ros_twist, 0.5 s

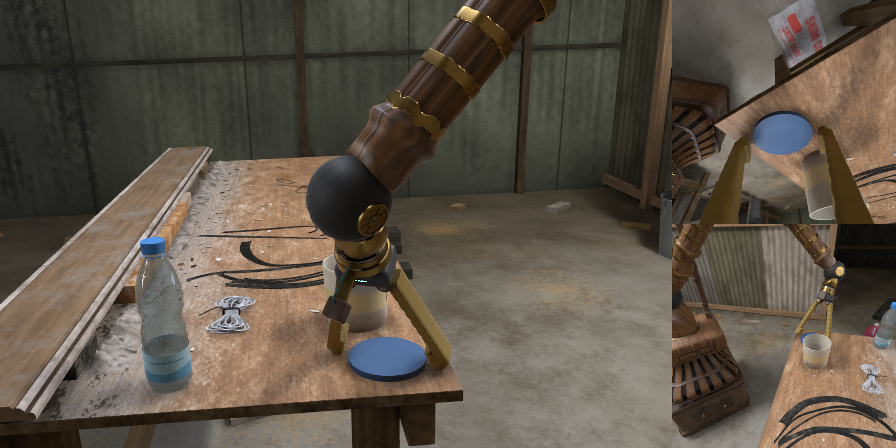R 614 549 19, 19 -49 -85, 93 36 0, 134. Camera 135 1207 462, 63 -72 -29, -76 -65 -3

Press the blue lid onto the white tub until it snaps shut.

twist: {linear: {x: 0.000, y: 0.000, z: -0.001}, angular: {x: 0.00, y: 0.00, z: 0.00}}
gripper: {position: 0.112}
